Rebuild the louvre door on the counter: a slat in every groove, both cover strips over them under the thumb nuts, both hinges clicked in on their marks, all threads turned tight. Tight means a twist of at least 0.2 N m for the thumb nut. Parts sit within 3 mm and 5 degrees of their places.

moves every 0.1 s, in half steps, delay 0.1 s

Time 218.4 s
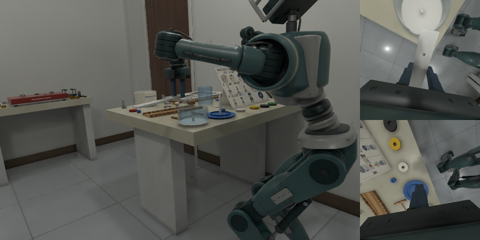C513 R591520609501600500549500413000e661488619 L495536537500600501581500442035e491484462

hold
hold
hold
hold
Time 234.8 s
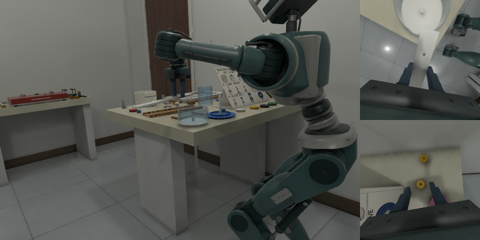C513 R670564705530590533576499435048e672504615 L495536537500600501581500442035e491484462

hold
R500502500
hold
hold
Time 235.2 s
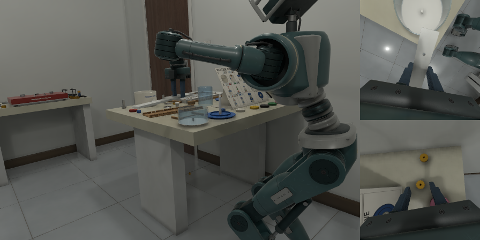C513 R670566705530589533576499435048e672504615 L495536537500600501581500442035e491484462

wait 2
R503510503500500500492
R506522506
R507534507497500500500
R506538506
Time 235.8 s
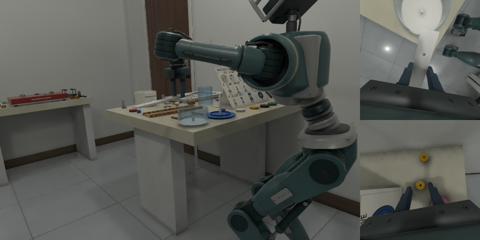C513 R670568706530589533576499435040e671505616 L495536537500600501581500442035e491484462

R501532504
R501522501
R500512500
R500506500
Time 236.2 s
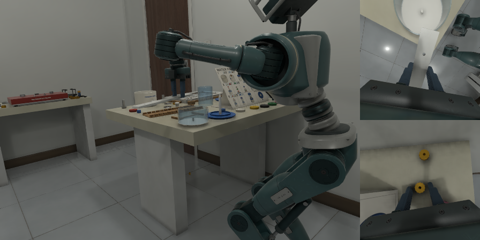C513 R671574707530590532576498435040e667507617 L495536537500600501581500442035e491484462

hold
hold
hold
R500500500500500500460
hold
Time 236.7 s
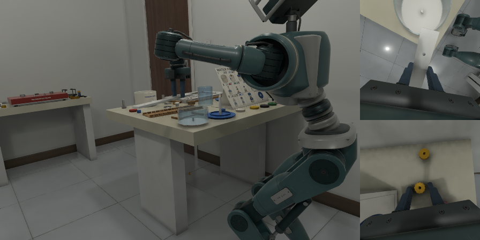C513 R671575707530590532576498435040e667507617 L495536537500600501581500442035e491484462

hold
hold
hold
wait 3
R500484500
